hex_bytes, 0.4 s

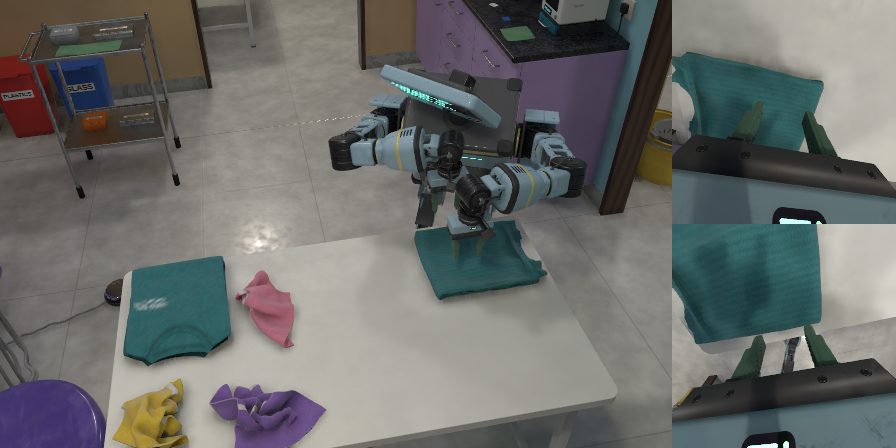R 267 1221 1483, 0 100 0, -99 0 -16, 55. L 300 1225 1289, 2 100 1, -99 2 -16, 55. Base. Camera 2172, -3 65 76, 100 5 0

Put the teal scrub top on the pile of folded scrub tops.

80080080080080080080780080080080080080080D916598800
